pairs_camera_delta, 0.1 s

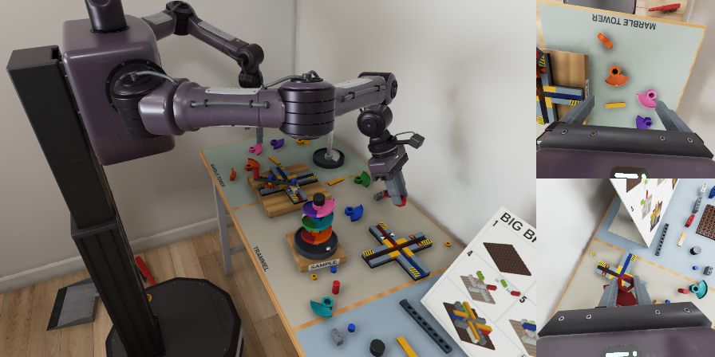R 331 44 916, 38 88 29, -62 48 -62, 28. L -55 -169 1356, 2 81 59, -42 -53 74, 110. Base. Camera 797, -2 -81 -59

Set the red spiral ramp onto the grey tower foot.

R: position x=+5 y=-16 z=+12 rotation rx=+0.1 ry=+6.8 rz=+5.0 grip=-5 | L: position x=+0 y=+0 z=+1 rotation rx=+0.0 ry=+0.0 rz=-0.1
